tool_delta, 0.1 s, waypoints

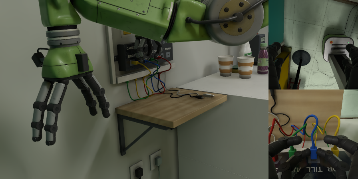R 44 164 1174, 1 100 0, -70 0 -71, 38, tips 18 -27 131, 18 27 131, -18 13 144, -18 -12 144. L -131 186 526, 0 100 0, 56 0 83, 126, tips 18 74 147, 18 -74 147, -18 -74 147, -18 74 147. Base. Camera 353, -2 24 97, 100 7 0

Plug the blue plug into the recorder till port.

R493500499500500498501t500500500i500500500m500483492r500517492 L501500500 B500500500
